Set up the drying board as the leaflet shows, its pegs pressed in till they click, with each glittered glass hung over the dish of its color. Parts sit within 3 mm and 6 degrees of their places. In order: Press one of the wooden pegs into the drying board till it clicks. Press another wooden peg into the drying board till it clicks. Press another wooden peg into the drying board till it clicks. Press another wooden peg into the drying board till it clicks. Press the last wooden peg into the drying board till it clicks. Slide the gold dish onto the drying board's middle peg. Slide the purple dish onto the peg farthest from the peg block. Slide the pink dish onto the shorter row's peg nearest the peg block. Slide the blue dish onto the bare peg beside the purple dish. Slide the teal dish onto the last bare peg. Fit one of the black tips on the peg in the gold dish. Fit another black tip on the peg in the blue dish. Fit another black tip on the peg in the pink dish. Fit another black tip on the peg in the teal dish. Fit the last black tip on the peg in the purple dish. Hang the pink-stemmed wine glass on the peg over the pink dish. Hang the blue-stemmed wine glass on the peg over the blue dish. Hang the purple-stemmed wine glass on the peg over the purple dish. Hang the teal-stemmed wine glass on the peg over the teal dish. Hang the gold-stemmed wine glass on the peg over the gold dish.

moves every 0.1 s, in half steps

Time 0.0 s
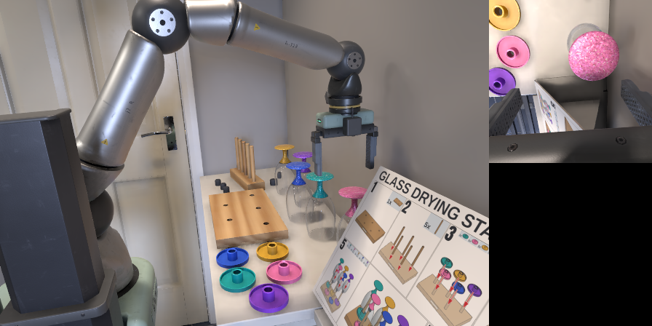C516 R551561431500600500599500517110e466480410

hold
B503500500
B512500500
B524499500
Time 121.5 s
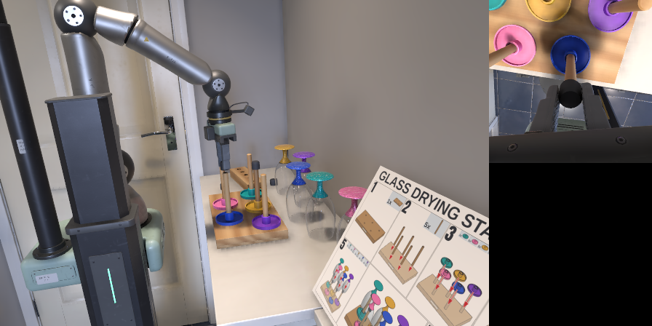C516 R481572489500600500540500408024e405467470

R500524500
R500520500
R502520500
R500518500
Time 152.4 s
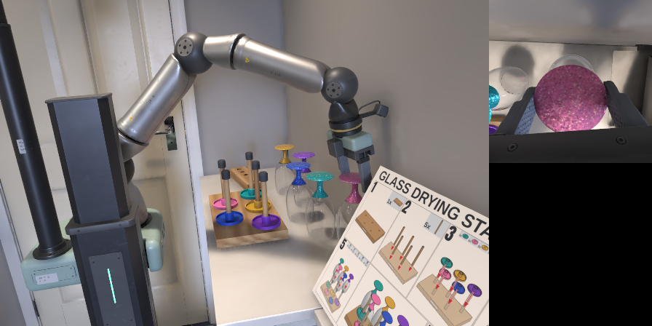C516 R560570438519598506527500404071e471492474

R500402500
R498398502
R491396509
R481402519
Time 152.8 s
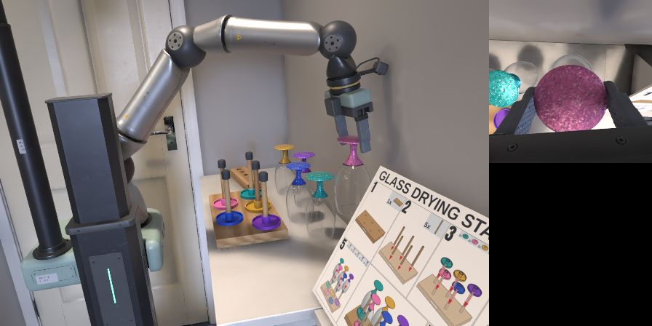C516 R558547439519598505527500404071e466488473

R466414533
R452430547
R438448561
R430466568
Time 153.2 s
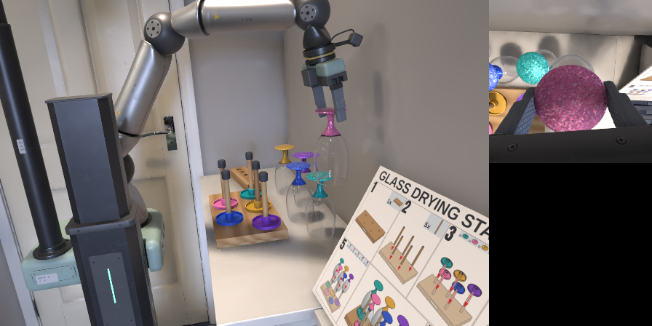C516 R549534449519598505527500404071e453479478

R428480572
R426488573
R426490573
R424490571
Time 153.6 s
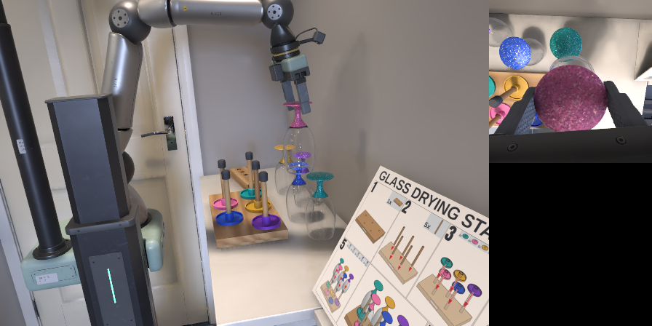C516 R530531467519598505527500404071e432470480

R426490571
R426490571
R426490573
R426488573
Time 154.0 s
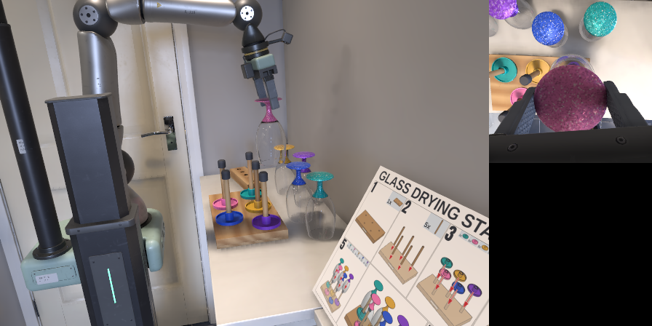C516 R514529483519598505527500404071e414467475

R426488573
R426490573
R426490571
R426490571
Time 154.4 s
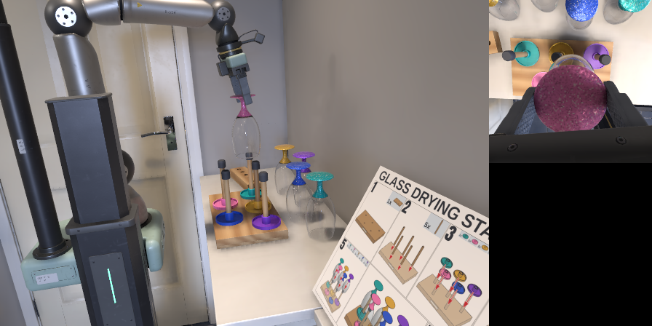C516 R497527499519598505527500404071e401467467

R426492573
R428496572
R433504566
R444512556
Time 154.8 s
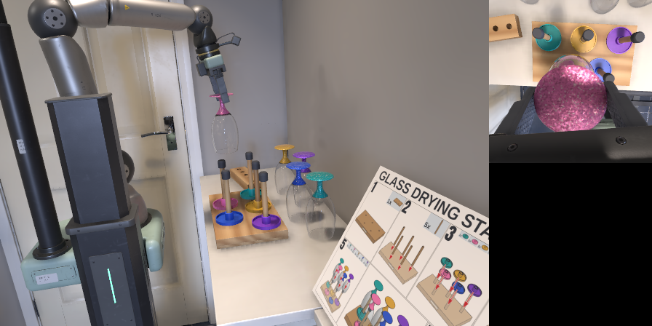C516 R482527514519598505527500404071e394468463

R464522535
R483522516
R495510505
hold
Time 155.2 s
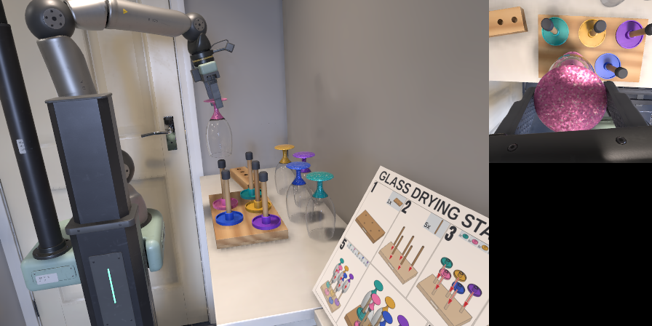C516 R478530517519598505527500404071e393468462

hold
R500514500
R498534502
R498552502
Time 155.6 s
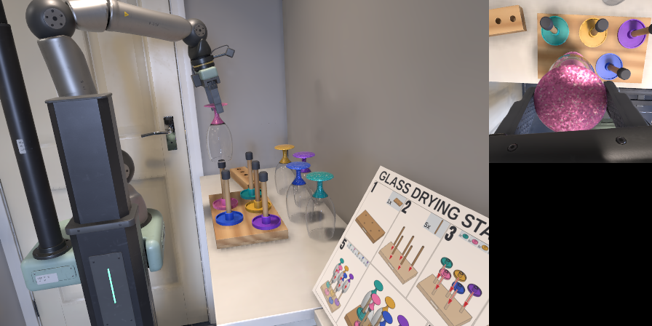C516 R478536518519598505527500404071e393468462

R500566500
R500572498
R500572500
R498572500
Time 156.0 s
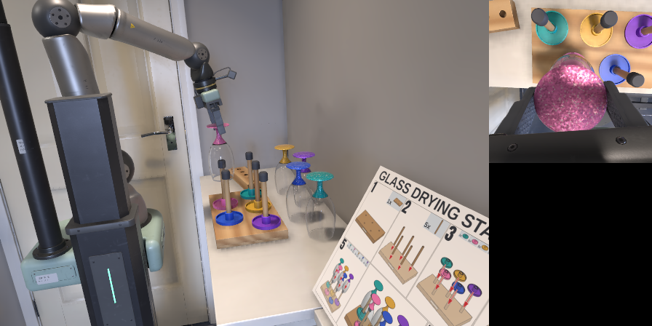C516 R478552518519598505527500404071e396468464

R500570500
R500554500
R498538500
R498522500
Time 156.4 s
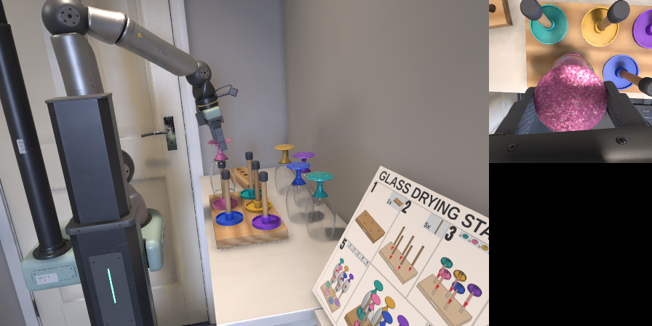C516 R478563518519598506527500404071e399467467

R500514500
hold
hold
hold
R498502500500500500521
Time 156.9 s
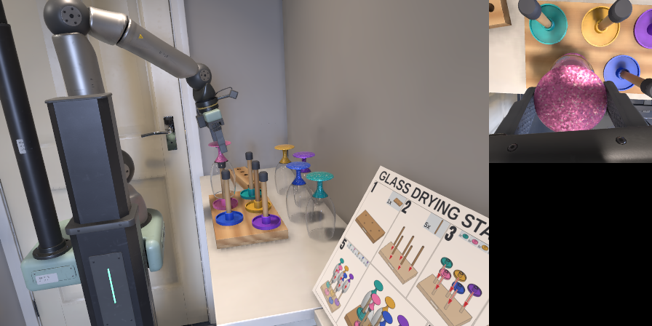C516 R478565518519598506527500404071e400467468

hold
hold
hold
R500498500
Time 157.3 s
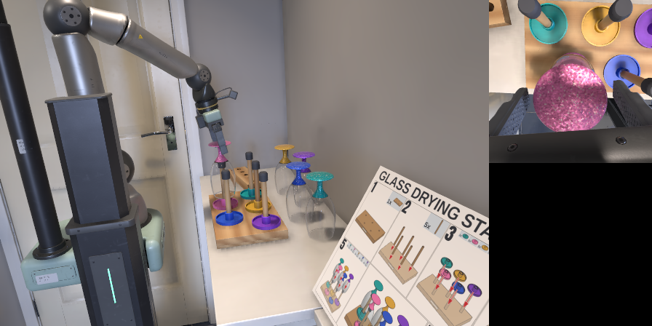C516 R478565518519598506527500404092e400467468

R500482500
R502464498
R513446496500500502500e486500498
R528438492
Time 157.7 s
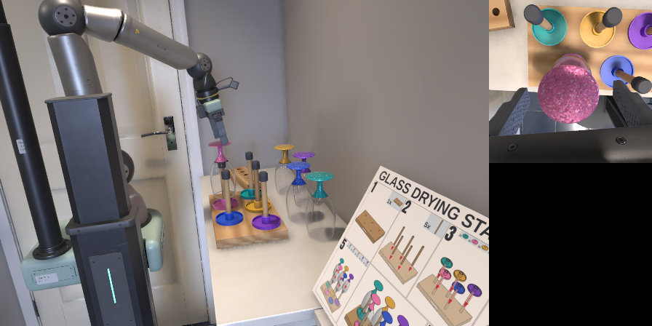C516 R480556517518598505527500404092e398467467

R556456481497500506500
R582486471497500508500
R598512469498500510500
R598526467498500510500
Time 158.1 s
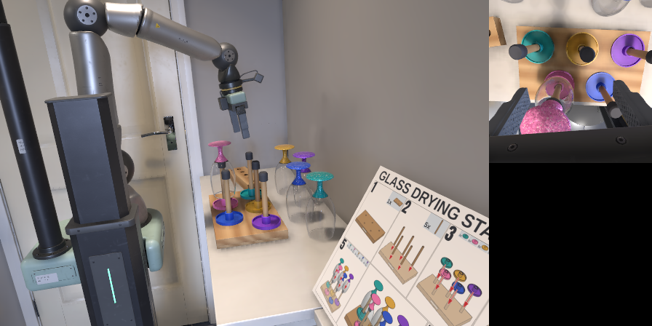C516 R498554511512599504527501404092e409466475

R598534467497500508500
R596536467497500508500
R595534464497500508500
R594536466497500508500
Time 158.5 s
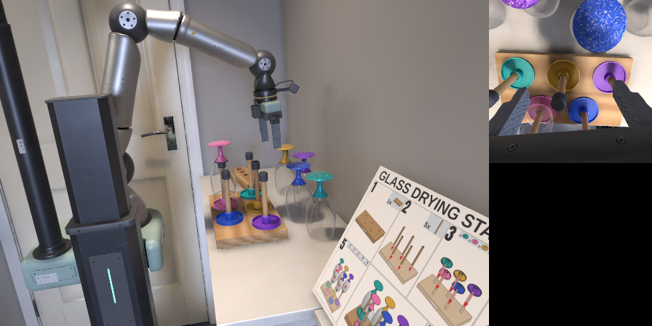C516 R519561503505600502528500404092e430470487

R590538470497500508500
R581540472497500506500
R558536481499500504500
R532530489
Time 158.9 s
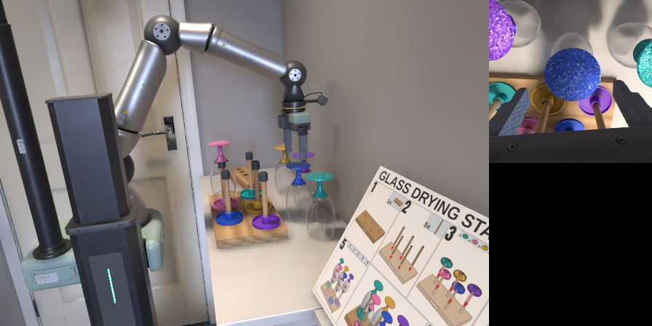C516 R535570498500600500528501404092e449478493

R513516496
hold
hold
hold
R500500500
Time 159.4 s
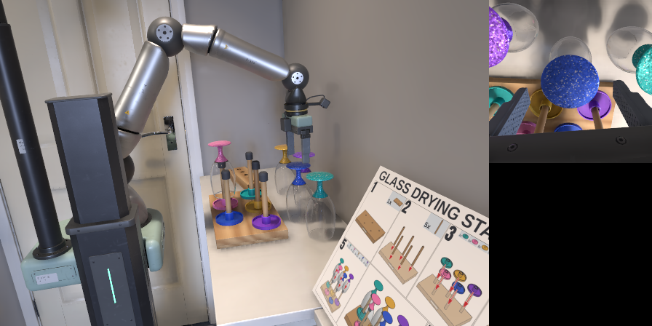C516 R536571498500600500528500404092e451480493

R500506500
R500516500
R500526500
R500536500
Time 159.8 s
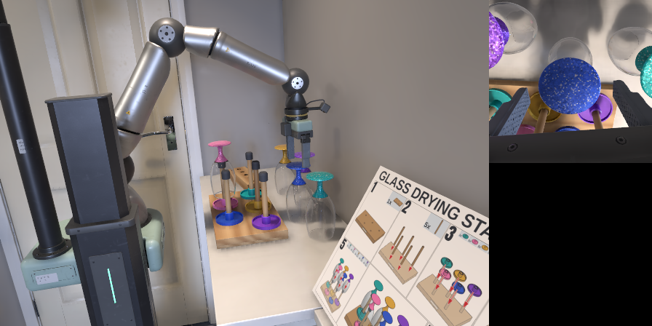C516 R536575498500600500528500404092e452480494

R500540500
R500532500
R500520500
hold
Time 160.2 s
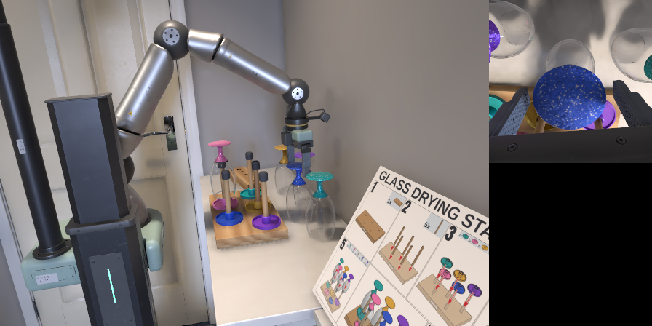C516 R536581498500600500528500404092e454482495

hold
R500500500500500500473
hold
R500500500
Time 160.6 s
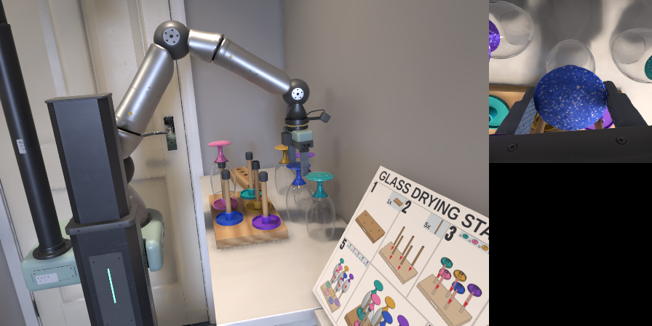C516 R536581498500600500528500404071e455482495

hold
R500496500
R500484500500500502492
R500466500
R500440500
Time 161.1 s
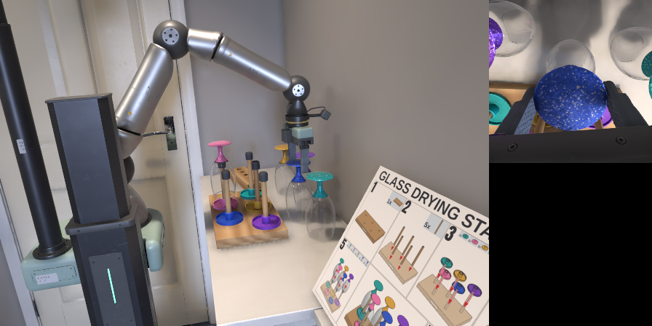C516 R536578498499600500528500404071e454481494

R500416500
R500402500
R500396500
R492396499
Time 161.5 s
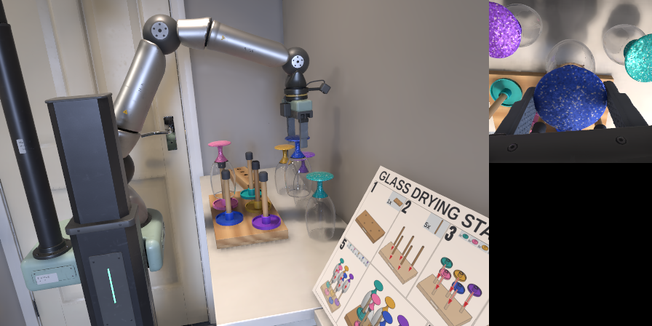C516 R535560498499600500528500404071e448478492

R482398497
R462408494
R445420489
R425436486
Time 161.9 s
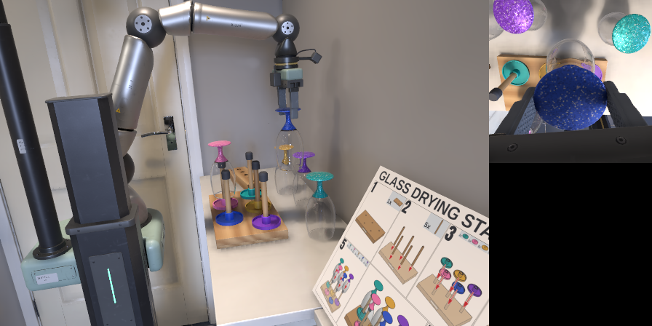C516 R528537496500600500528500404071e438473488

R411454486
R403468485500500500500
R400478482
R400486482
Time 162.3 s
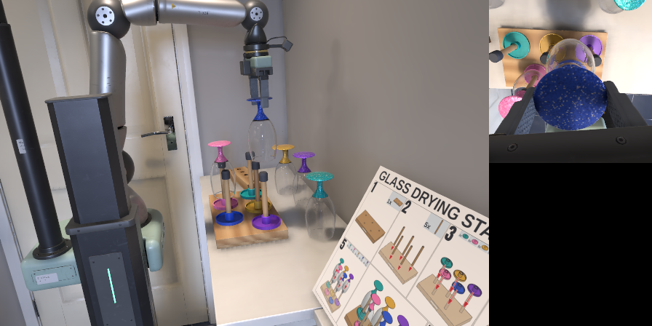C516 R507529493500600500527500404071e417467478

R399488484
R405494487e413502452
R415502486e421506461
R439510490
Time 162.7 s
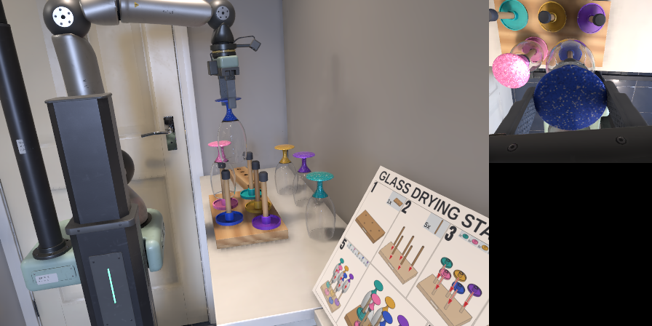C516 R486528489500600500527500404071e398467467

R464516494
R486514500
hold
hold
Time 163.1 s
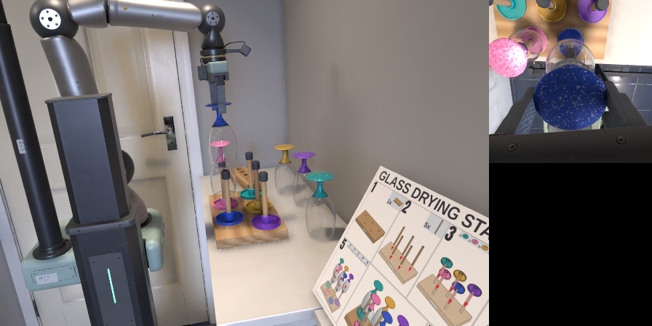C516 R481531489500600500528500404071e394468465

hold
R500514500
R502532500
R500552500
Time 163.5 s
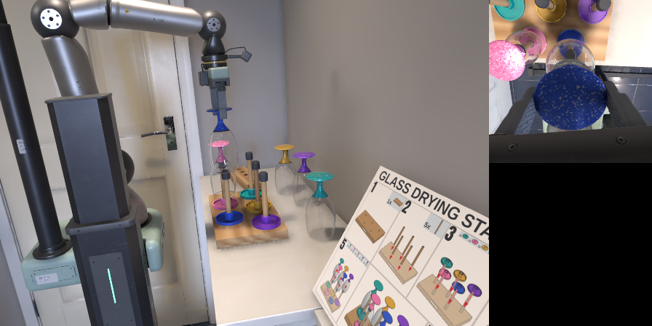C516 R481536489500600500527500404071e394468465

R500566500
R500572500
R500572500
R500572500
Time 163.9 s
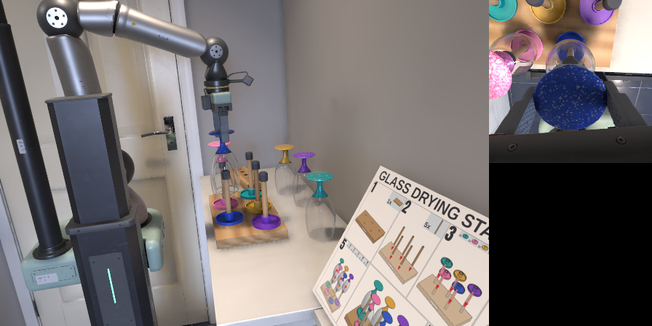C516 R481552489500600500528500404071e397467467

R500570500
R500556500
R498538500
R498524500
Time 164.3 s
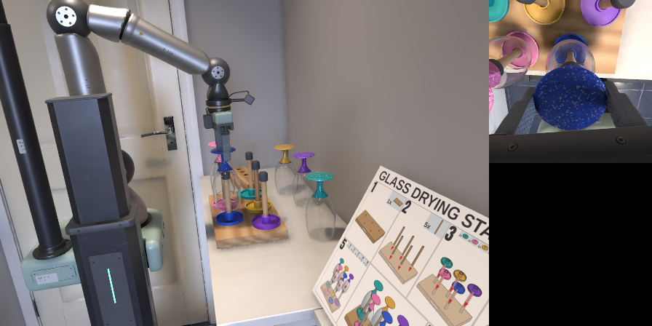C516 R481564489500600500528500404071e401467469

R500514500
R500506500
hold
hold
R500498500
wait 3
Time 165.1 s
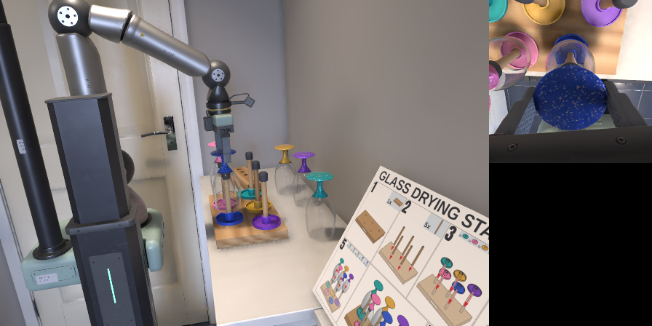C516 R481565489500600500528500404071e402467469

R500500500500500500521
hold
hold
hold
R500496500
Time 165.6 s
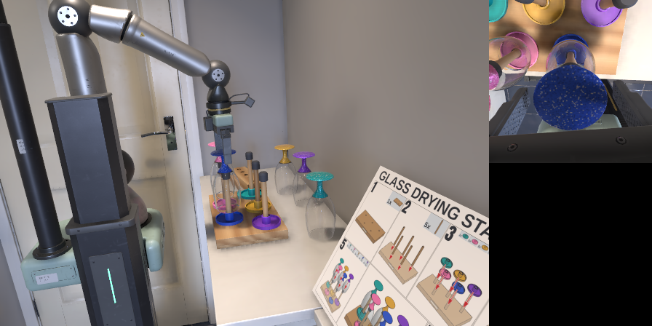C516 R481565489500600500528500404092e402467469

R500482500
R504462503
R513446508
R531444519
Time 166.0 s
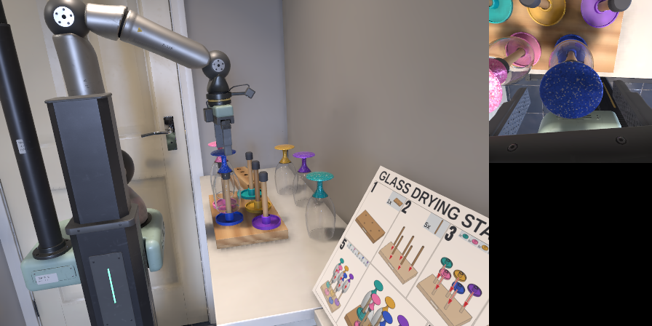C516 R483557490500600500528500404092e400467468

R559464536
R582490547
R591512553
R591522553
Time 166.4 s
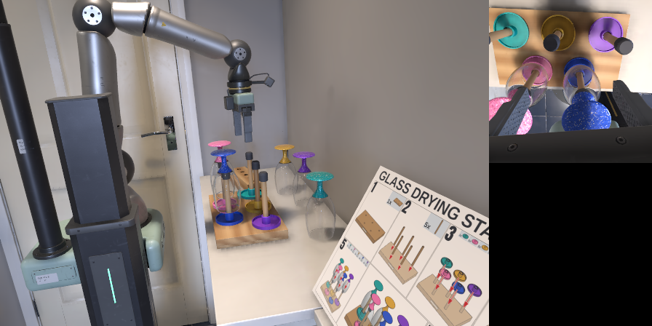C516 R499553499499600500528500404092e415467478

R591528553
R591528553
R589528551
R591528551
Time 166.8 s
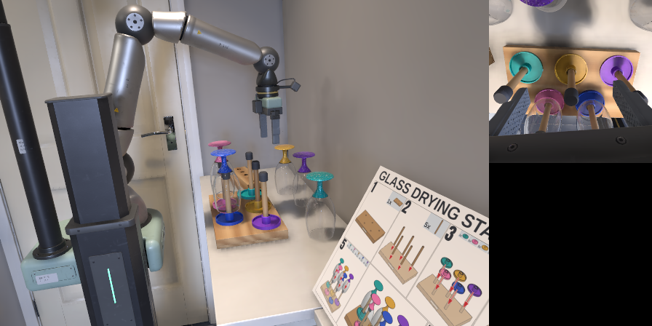C516 R519559511499600500528500404092e435472491

R591530553
R587532550
R582534547e576550532
R569534539
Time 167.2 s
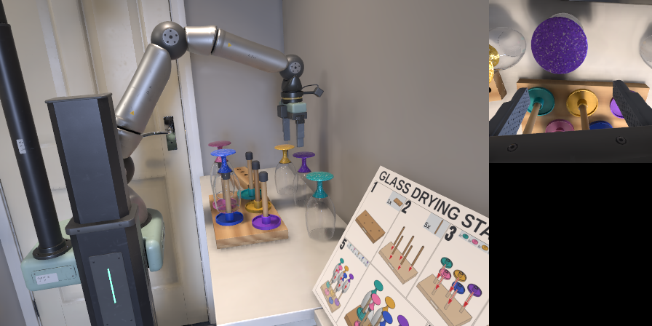C516 R538566522499600500528500404092e453483501

R549530526
R526524514
R510512504
hold
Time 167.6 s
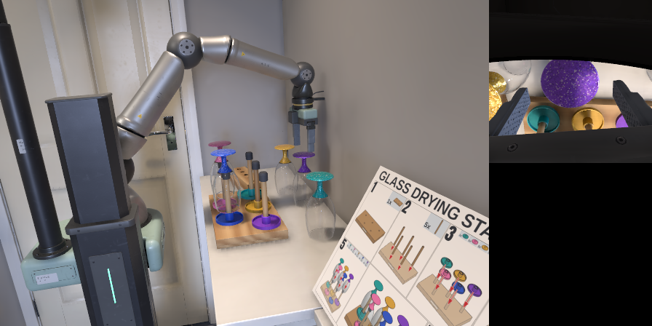C516 R545571526499600500528500404092e460489504

hold
R500510500
R500522500
R500534500
